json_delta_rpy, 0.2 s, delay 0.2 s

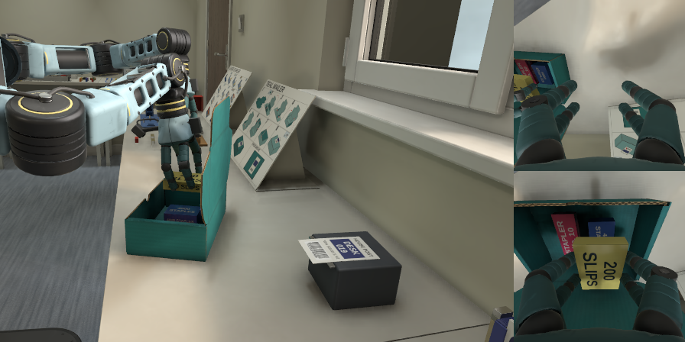R 511 -67 111, 20 -5 -98, 26 97 0, 58, tips 18 -35 131, 19 38 131, -19 38 131, -19 -36 131. L 506 168 167, 12 -21 -97, 25 95 -17, 60, tips 18 38 131, 19 -38 131, -19 -38 131, -19 38 131. Base. Camera 508 -879 397, 18 93 -31, 98 -17 6

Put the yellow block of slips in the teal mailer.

{"right": {"position": {"x": 0.2, "y": 0.0, "z": -15.9}, "grip": 0.38}}
